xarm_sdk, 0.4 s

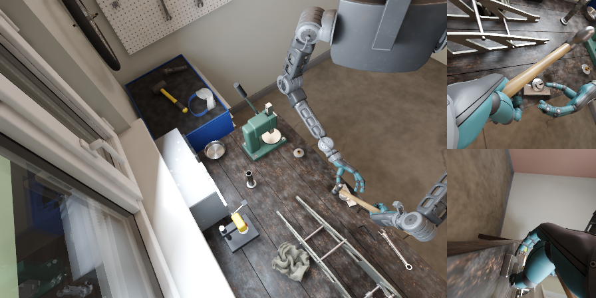R 396 33 29, 86 14 -49, -12 99 8, 63, tips 16 17 125, 21 84 126, 4 106 126, -13 107 121. L 468 145 113, -85 -9 -53, -48 57 67, 0, tips 8 -66 107, 14 -33 94, 5 -51 67, -10 -37 60. Base. Camera 968 -103 1243, -43 -35 -83, -36 91 -20
right.set_servo_cartesian([395.9, 32.5, 29.2, 170.2, 60.2, 178.2])
right.set_gripper_position(558)
right.move_thumb(16.3, 17.0, 124.8)
right.move_index(20.8, 84.0, 125.8)
right.move_middle(3.8, 106.0, 125.6)
right.move_ring(-12.6, 107.1, 121.5)
left.set_servo_cartesian([467.6, 144.9, 112.6, 128.2, -31.5, -106.3])
left.set_gripper_position(0)
left.move_thumb(8.2, -66.1, 107.0)
left.move_index(14.2, -32.6, 94.5)
left.move_middle(5.2, -50.8, 66.9)
left.move_ring(-10.2, -36.9, 59.9)
base.move(0.0, 0.0, 0.0)

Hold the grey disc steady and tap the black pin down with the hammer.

right.set_servo_cartesian([403.1, 25.1, 39.2, 170.2, 60.2, 178.2])
right.set_gripper_position(576)
right.move_thumb(16.3, 15.2, 124.8)
right.move_index(20.5, 86.5, 125.8)
right.move_middle(3.8, 105.6, 125.7)
left.set_servo_cartesian([468.3, 144.7, 113.6, 128.7, -32.3, -106.6])
left.move_thumb(16.4, -81.3, 94.5)
left.move_index(10.8, -30.0, 86.3)
left.move_middle(5.3, -50.7, 62.9)
left.move_ring(-10.0, -38.4, 54.1)
